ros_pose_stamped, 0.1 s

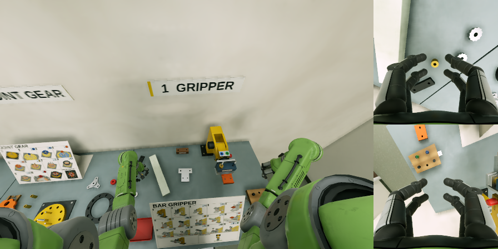R 300 -456 1021, 0 0 -100, 35 94 0, 32, tips 18 -24 147, 18 24 147, -18 24 147, -18 -24 146. L 437 279 803, 0 0 -100, -64 77 0, 36, tips 18 26 147, 18 -26 146, -18 -26 146, -18 26 146. Base. Camera 110 -7 1678, 65 -6 -76, -9 -100 0
right_pose: {position: {x: 0.3003, y: -0.4558, z: 1.0209}, orientation: {x: -0.177, y: -0.984, z: 0.001, w: 0.001}}
right_gripper: {position: 0.0316}
right_thumb: {thumb_x: 0.0184, thumb_y: -0.0239, thumb_z: 0.1468}
right_index: {index_x: 0.0184, index_y: 0.0237, index_z: 0.1465}
right_middle: {middle_x: -0.0184, middle_y: 0.0242, middle_z: 0.1465}
right_ring: {ring_x: -0.0184, ring_y: -0.0241, ring_z: 0.1462}
left_pose: {position: {x: 0.4373, y: 0.2786, z: 0.8031}, orientation: {x: -0.340, y: 0.941, z: 0.002, w: 0.000}}
left_gripper: {position: 0.0359}
left_thumb: {thumb_x: 0.0184, thumb_y: 0.0256, thumb_z: 0.1467}
left_index: {index_x: 0.0184, index_y: -0.0263, index_z: 0.1463}
left_middle: {middle_x: -0.0184, middle_y: -0.0258, middle_z: 0.1465}
left_ring: {ring_x: -0.0184, ring_y: 0.0261, ring_z: 0.1464}
base: {forward: 0.0000, left: 0.0000, turn_left: 0.000}

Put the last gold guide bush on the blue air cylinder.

right_pose: {position: {x: 0.3003, y: -0.4556, z: 1.0210}, orientation: {x: -0.177, y: -0.984, z: 0.001, w: 0.001}}
right_gripper: {position: 0.0317}
right_thumb: {thumb_x: 0.0184, thumb_y: -0.0235, thumb_z: 0.1468}
right_index: {index_x: 0.0184, index_y: 0.0236, index_z: 0.1466}
right_middle: {middle_x: -0.0184, middle_y: 0.0242, middle_z: 0.1464}
right_ring: {ring_x: -0.0184, ring_y: -0.0242, ring_z: 0.1462}
left_pose: {position: {x: 0.4377, y: 0.2785, z: 0.8008}, orientation: {x: -0.340, y: 0.941, z: 0.002, w: 0.000}}
left_gripper: {position: 0.0363}
left_thumb: {thumb_x: 0.0184, thumb_y: 0.0261, thumb_z: 0.1460}
left_index: {index_x: 0.0184, index_y: -0.0264, index_z: 0.1462}
left_middle: {middle_x: -0.0184, middle_y: -0.0261, middle_z: 0.1465}
left_ring: {ring_x: -0.0184, ring_y: 0.0261, ring_z: 0.1463}
base: {forward: 0.0001, left: 0.0001, turn_left: 0.000}
